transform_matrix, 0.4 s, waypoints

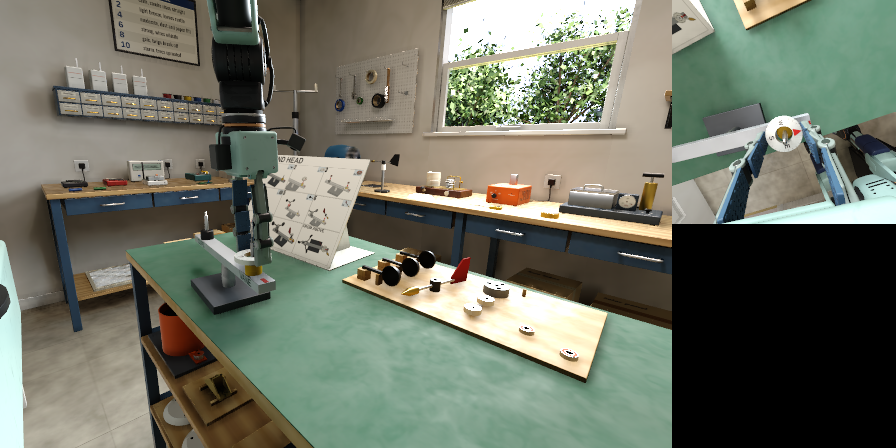R 377 203 132, 3 0 -100, -9 -100 0, 58. Base. Camera 122 -257 294, 68 70 -23, 72 -69 2
matrix: 0.996 -0.089 0.029 0.377 -0.089 -0.996 -0.002 0.203 0.029 -0.001 -1.000 0.132; gripper: 0.058
base: 0.000 0.000 0.000

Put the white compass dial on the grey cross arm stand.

matrix: 0.996 -0.089 0.030 0.377 -0.089 -0.996 -0.002 0.203 0.030 0.000 -1.000 0.122; gripper: 0.048
